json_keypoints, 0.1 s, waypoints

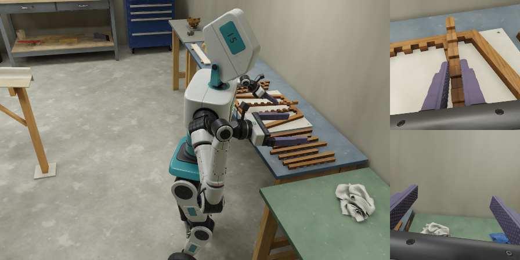R 392 -354 493, 90 43 -7, 43 -90 -1, 128. L 365 544 79, 80 23 -56, 35 -93 12, 19. Base. Camera 257 -1333 1130, -17 79 -58, 97 24 4
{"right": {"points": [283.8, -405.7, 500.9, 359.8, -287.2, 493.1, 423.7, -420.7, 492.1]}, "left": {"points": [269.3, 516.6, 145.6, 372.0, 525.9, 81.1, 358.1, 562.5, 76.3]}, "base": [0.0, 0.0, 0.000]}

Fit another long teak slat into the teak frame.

{"right": {"points": [284.5, -405.4, 500.9, 360.6, -287.0, 493.0, 424.4, -420.5, 492.0]}, "left": {"points": [232.4, 560.1, 139.1, 328.3, 588.6, 72.0, 318.8, 606.5, 69.2]}, "base": [-0.1, 0.1, 0.000]}
